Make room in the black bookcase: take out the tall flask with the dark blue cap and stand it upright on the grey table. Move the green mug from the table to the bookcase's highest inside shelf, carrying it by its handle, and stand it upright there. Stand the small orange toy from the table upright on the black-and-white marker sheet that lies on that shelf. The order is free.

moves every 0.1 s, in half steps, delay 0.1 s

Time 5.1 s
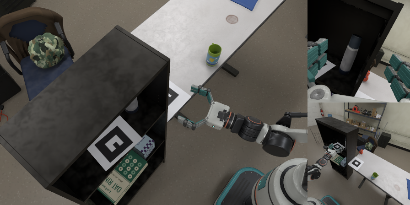C563 R522727368409499540540487591120e667662303

R484496493495502498500
R485494495493502499500
R484494493493502499500
R478494494492502497500
R470494495490504496500
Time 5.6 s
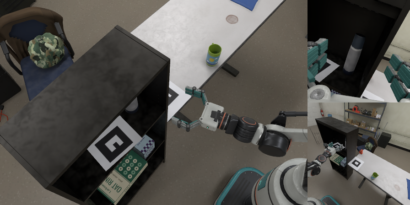C563 R516726366409505542541491591120e666662304

R467494494487502495500
R472498490488498492500
R477502486490496491500
R481502486491496493500
R490498491494498496500
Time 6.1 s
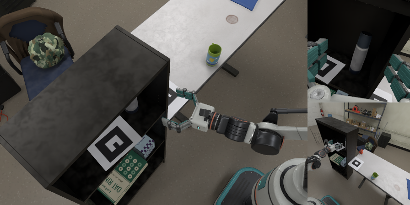C563 R508727364410516540541498591120e663662306

R498496496
hold
hold
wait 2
R506496500
R506494500
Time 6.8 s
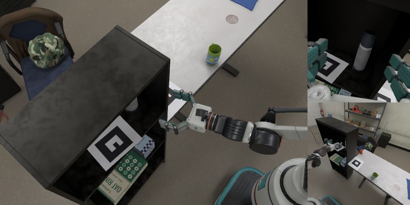C563 R506727363410517540540499592120e663662306

hold
hold
hold
R487516512497504497476
R469536525495508493500
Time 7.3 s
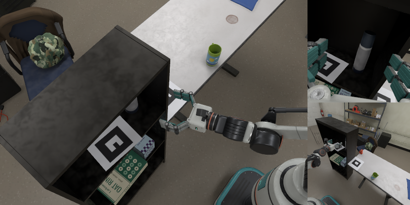C563 R506728364410519541541500591120e661662306

R450556537494512490500
R446566543492516486500
R443568545492518486500
R442566543493518488500
R440556544494516490500
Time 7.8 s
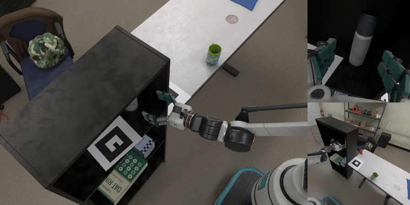C563 R489747376420531551554500584096e634664315

R442546543494514491500
R448536541495512493500
R452528537498510494500
R461516531498506496500
R469504525
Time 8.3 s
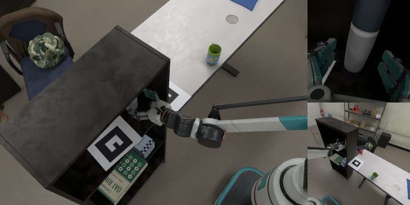C563 R474757386427537558562500578096e614671321

R475498523
R475496523
R473496524
R477496522
R488496513
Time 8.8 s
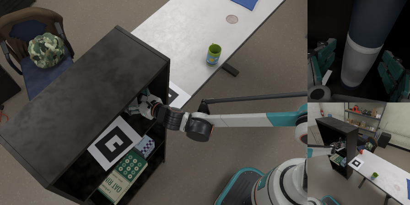C563 R466757393428537558563500578096e608674324

hold
hold
hold
R501496502500500500460
R498496505500502500460
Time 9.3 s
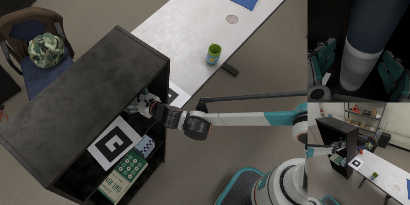C563 R465757393428537558562500578096e608674324

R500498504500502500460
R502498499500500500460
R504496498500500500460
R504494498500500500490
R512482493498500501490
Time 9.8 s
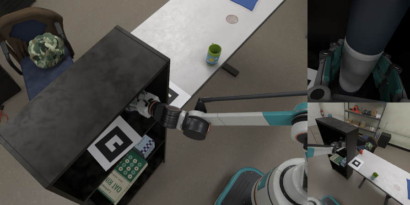C563 R465757394428537559563499578063e607675324

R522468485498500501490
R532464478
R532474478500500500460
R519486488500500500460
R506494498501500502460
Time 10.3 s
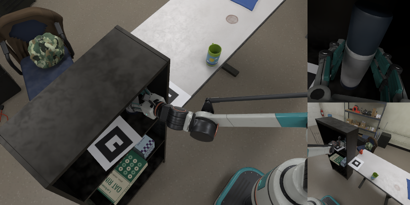C563 R471751389428538558563500577065e614671321

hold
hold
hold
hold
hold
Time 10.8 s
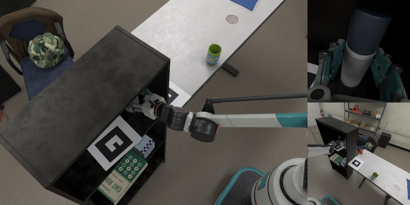C563 R471751389428537559563500577063e615670321

R502498499500500500460
R502498499500500500534
R497506503
R492514507
R487518512
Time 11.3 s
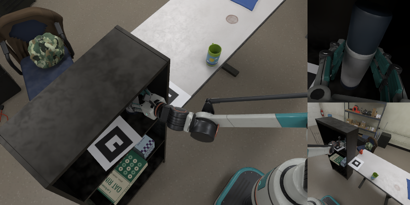C563 R470752390428537559563500577071e614671321

R491514510
R495512509
R495512509
R498506505
hold
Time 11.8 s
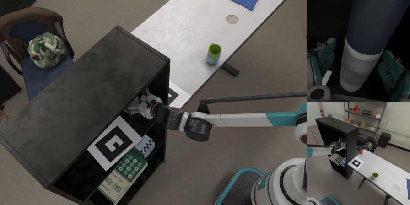C563 R467757392428537559563500578096e609674324

hold
hold
hold
R503496501500498500460
R503496501500498500460
R503496501500500500460
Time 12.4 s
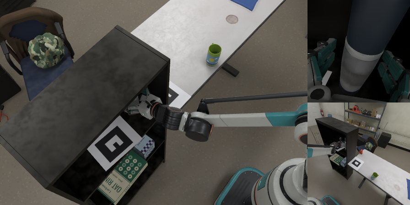C563 R467757392428537558563500578088e609674324

R503498501500500500460
R502498499500500500490
R502498499500500500490
R507490495500500500490
R515476490
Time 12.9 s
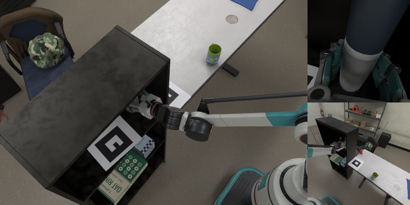C563 R467757392428537558563500578062e609673323

R526466483
R532466478
R526474483
R512486493
hold
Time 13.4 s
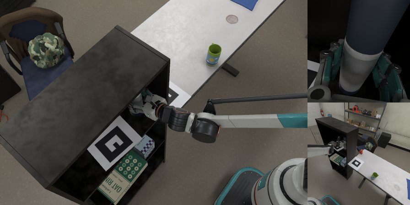C563 R472751388428538558563500578062e616670321

hold
hold
R526486483
R547480468
R570482454500502500500
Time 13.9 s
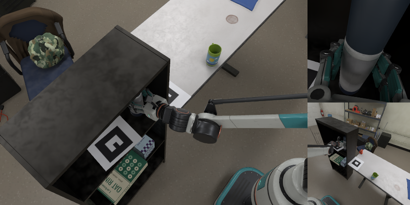C563 R475750386428538558563500578062e621668318

R581490450
R588502451499502498500
R591512459497502499500
R596518476498504501500
R599524494500506500500
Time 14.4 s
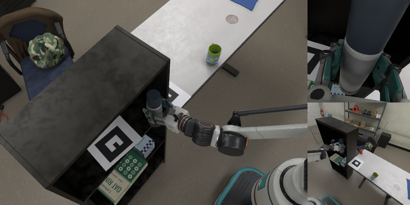C563 R496750374429539559564500577062e637663313

R594526520499510498500
R587528544500512500500
R578528563500512500500
R569526573500514500500
R559526582500516500500
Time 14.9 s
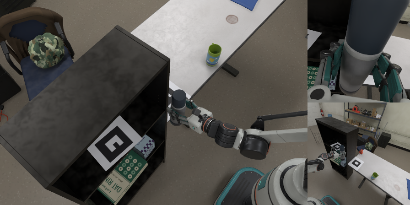C563 R522760383435539565571500570062e645662312

R545526590503516501500
R528524596503516501500
R515524600500516500500
R504524600500514500500
R495524599500514500500
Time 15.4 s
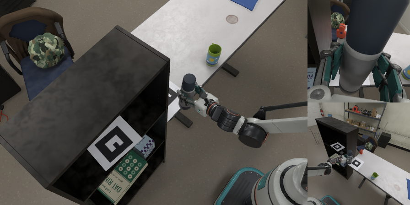C563 R530768409444537574580500560062e632665323

R492524598500512500500
R491524599500512500500
R491524599500512500500
R489526600500510500500
R488526598500510500500
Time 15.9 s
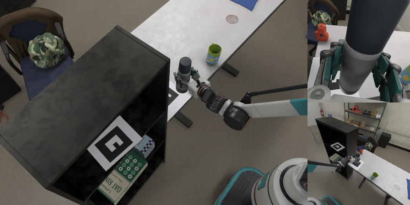C563 R527775434452537580586500552062e620671335

R488528598500510500500
R489530595500508500500
R489532595500508500500
R490536593500508500500
R490544586500508500500
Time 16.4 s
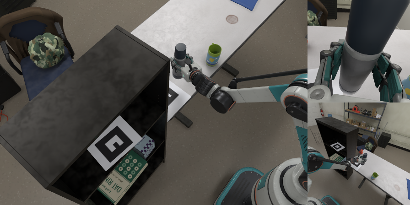C563 R523786464460537584590500544062e607686355

R493548572500506500500
R495548556500504500500
R497538534
R498528516500502500500
R500524504
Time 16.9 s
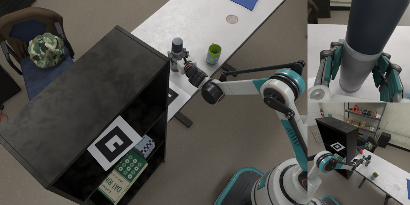C563 R521799480463537585592500540062e601698366

R500524500
R502524499
R502522499
R502510499
hold
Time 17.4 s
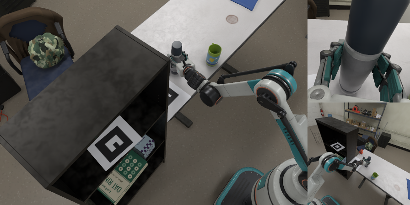C563 R521806480464537585592500539062e599702369

hold
hold
R501496497
hold
hold
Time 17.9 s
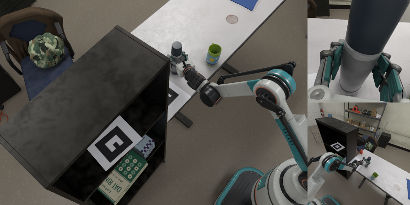C563 R521807480464537585592500539062e598703369

R498496496
hold
hold
hold
R501496497500500500527
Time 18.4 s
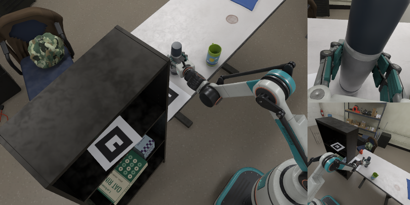C563 R521807480464537585592500539062e598703369

hold
hold
hold
R502498499
hold
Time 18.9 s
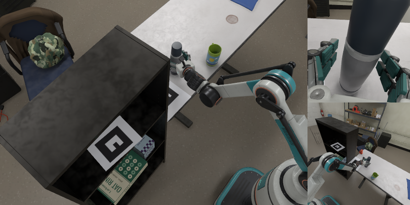C563 R521807480464537585592500539090e598703369

R506494489
R515490468
R522484452501500502500
R526480446
R535476453508498503500
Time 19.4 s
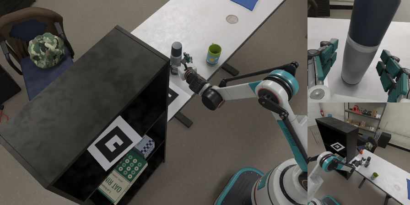C563 R524805472463537585592500539090e600697364

R547468466516498507500
R557456481522496511500
R562448494529496514500
R563448507529492514500
R565456521529484512500
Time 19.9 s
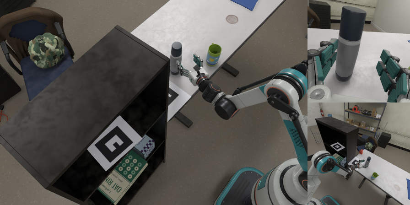C563 R538794466458516589590500543090e606694366

R563466528525482509500
R555478529517482504500
R549480530512484504500
R550478532513486505500
R561480538512482504500
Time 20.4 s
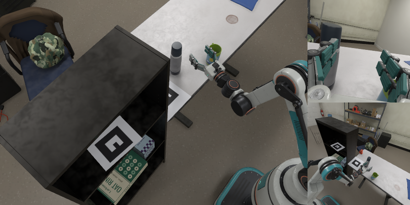C563 R552787473444499583583497556090e615696374

R572488544508476499500
R580502543500472496500
R582512538494470491500
R584514537494470490500
R586514536491470489500
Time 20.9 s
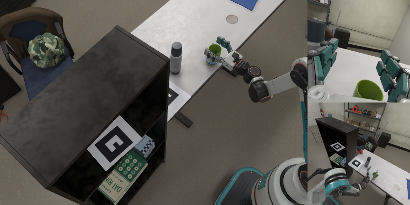C563 R574787485425498566566493575090e638698386

R586518536490468487500
R582522536490468487500
R573528542488470487500
R562536546488470487500
R548546549490470487500
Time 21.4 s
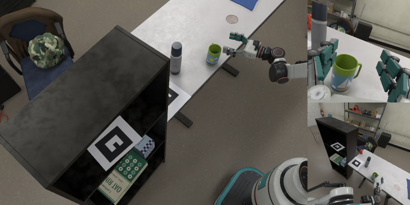C563 R596795497409514540540496592090e655707394

R537552548490472487500
R524544538491478489500
R516530524494486491500
R508514510
hold
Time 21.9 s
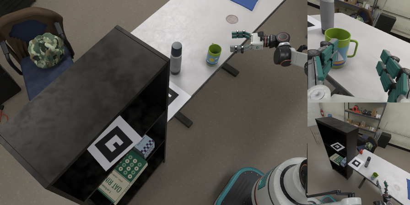C563 R604807507405525518519500598090e660722403

R498496496500500500500
hold
hold
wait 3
R499496498
hold
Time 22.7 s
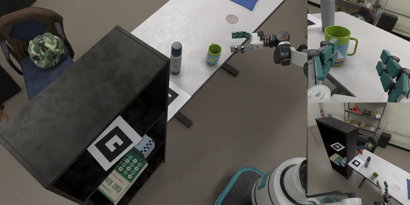C563 R604807507405525518519500598090e660722403

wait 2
R499500498
R499514498e499522503
R501530497e499538503
R501538497e501546502
R501534497e500542500
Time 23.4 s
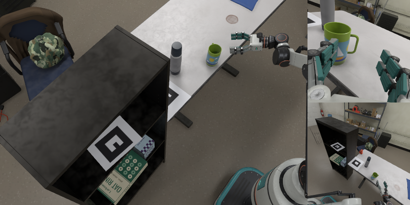C563 R604813508405525518519500598090e660728403

R501520497e500532500
R501506497e499520498
hold
hold
R499496498
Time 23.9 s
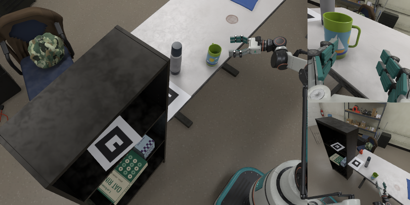C563 R604817508405525518519500598090e660732402

hold
R496498500502498499460
R486500508501490497460
R474502517500484496460
R472504520500484494460
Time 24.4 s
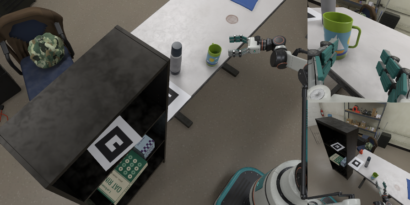C563 R602817509405527513514500599079e658736404

R470502517500482494460
R470500512502482495474
R470500510502482495500
R471498508500482496500
R472496505500482496500
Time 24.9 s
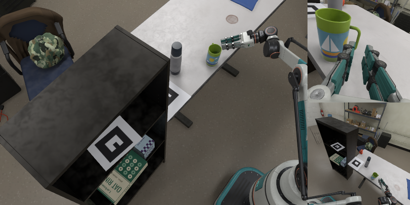C563 R593819514405532497496499600022e654749409

R472496501500482496500
R472496496500484496500
R471498492498488496500
R468502489499492498500
R468506489
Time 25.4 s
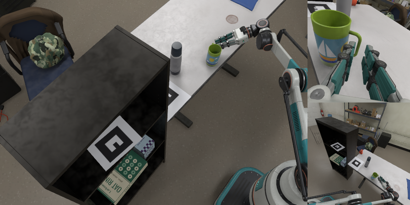C563 R585819514409536482481500598022e649758411

R470508491500498500500
R470508491
R474506493
R487500495
hold
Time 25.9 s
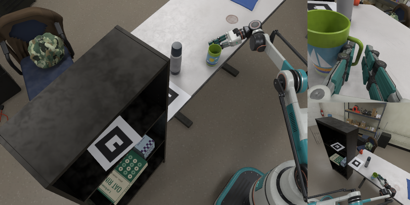C563 R577822512409536481479500598022e645760411

R501496497
hold
R501496497502500499478
R505496496
R506496493
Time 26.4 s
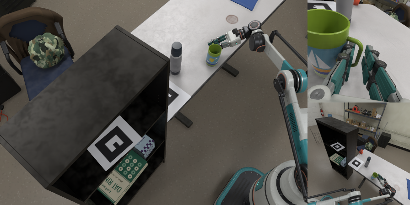C563 R577822512409537481480500598020e645759410

R505496496
hold
hold
R501492497
R500476496
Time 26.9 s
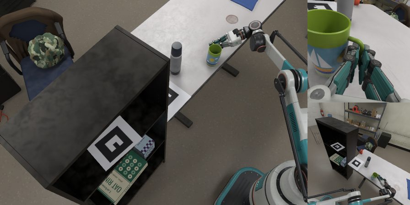C563 R578822512409537481480500598008e646758410

R498462494
R495458489
R494464485
R496478491499500503500
R498490496
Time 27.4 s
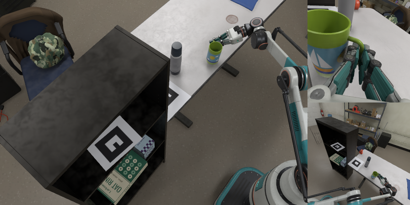C563 R577814510409536481480500598008e645750409

hold
hold
R491476478
R481456458
R472444436
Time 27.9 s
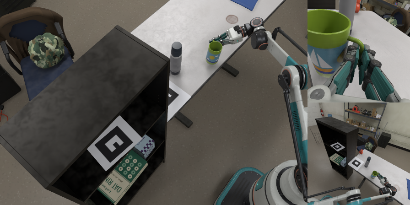C563 R575809506408536481480500598008e645742406

R466440423499500498500
R465442413
R462450407500500500500
R459460404
R458466403500500500500
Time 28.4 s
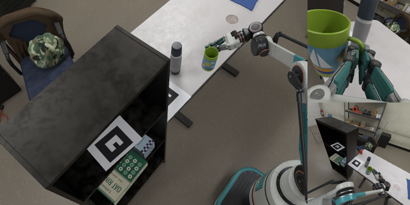C563 R564796482409536483481500598008e640715391

R458470403500502500500
R459474400
R459474400498500501500
R457474401498500501500
R459474400500502500500
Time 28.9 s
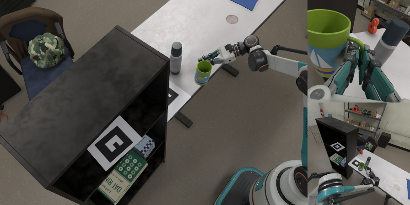C563 R552789454408536484483500599008e636698374

R461472399
R461472399
R462474401498500501500
R464474400498502501500
R463472398
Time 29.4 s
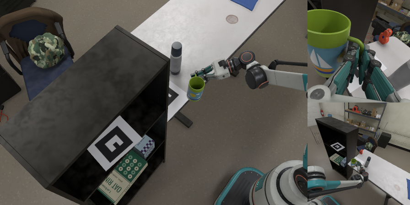C563 R541783427408536486485500599008e634685355

R463472398
R466476400500500500500
R464476400501502502500
R458476403
R451476406
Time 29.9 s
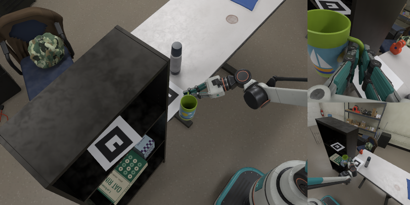C563 R531777401408536487486500599008e636679340

R444474410
R438474417500500500500
R432474422
R424472430498502501500
R418474436
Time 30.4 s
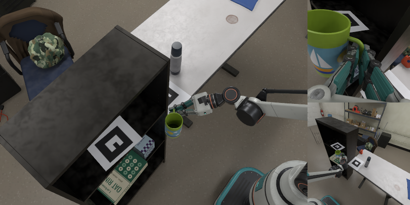C563 R513771378408537488487499599008e637675326

R413476445
R409476451
R405476457501502502500
R403476458
R404478459499502503500
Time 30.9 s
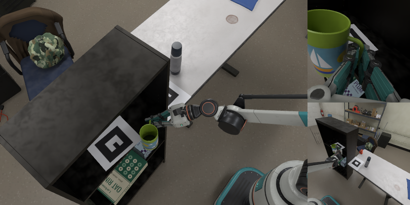C563 R485764362408537490489499599008e629676322

R404478459498504501500
R402478460
R402478460501502502500
R402482462501502502500
R404486459499502503500
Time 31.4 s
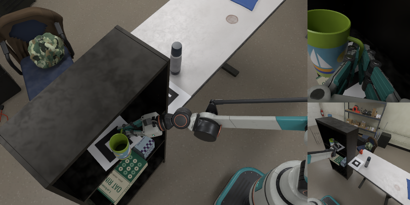C563 R460760351407537492491499600008e618680322

R402494460499504503500
R402504460
R404516461500502500500
R410524465
R429528473
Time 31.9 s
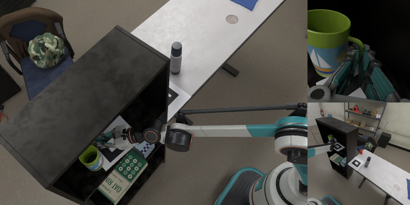C563 R430763338407537494493499600008e596691320

R449526482
R473526492
R488526496
R497526499
R503524501500502500500
